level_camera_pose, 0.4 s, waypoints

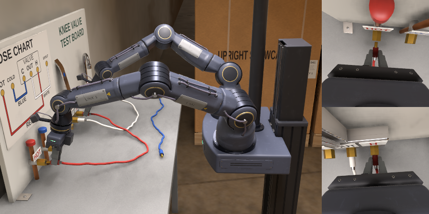R -364 624 1501, -45 89 4, 9 0 100, 15. L -387 620 1072, -26 96 3, 10 0 99, 15. Base. Camera 701, -1 38 93, 100 3 0
R409656625455589504509500600015 L403655518474596503510500599015 B500500500

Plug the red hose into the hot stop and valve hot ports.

R409656625456590504509500600000 L402655518474596503510500599000
